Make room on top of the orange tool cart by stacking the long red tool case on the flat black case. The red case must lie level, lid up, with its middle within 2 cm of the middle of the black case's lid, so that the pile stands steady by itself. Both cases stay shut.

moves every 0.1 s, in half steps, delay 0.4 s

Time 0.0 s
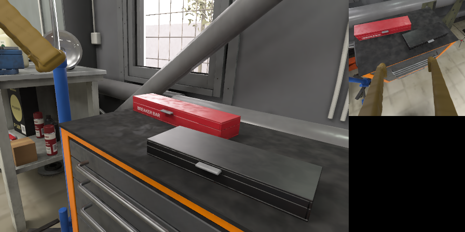C517 R444506357555579526554489417140

hold
R503500503500502500500
R507500510501504501500
R513500521504510501500
R521500535504516501500
R531500551506522503500
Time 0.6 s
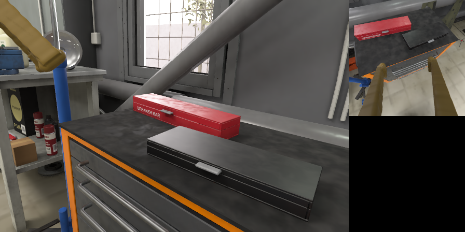C517 R444506357555579526554489416140

R537502562508528503500
R542504571508530503500
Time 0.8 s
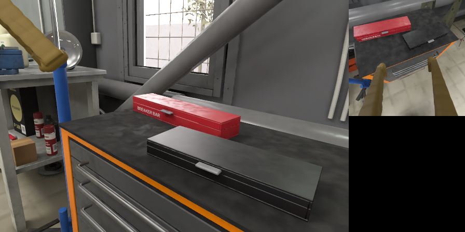C517 R445506359555580525552491415140

R546504575508532503500
R546504575510534501500
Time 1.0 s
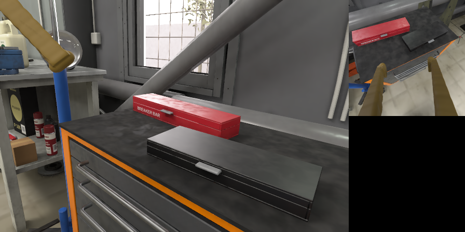C517 R447506364556580522546492411140

R546504575511534503500
R545506577511532503500
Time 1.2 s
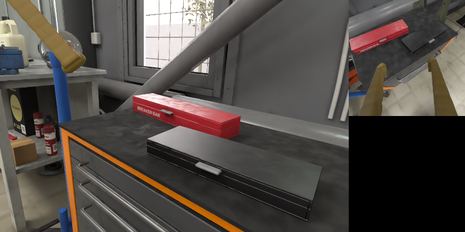C517 R452507371557580518535496407140

R546506575510532501500
R546506575510532501500
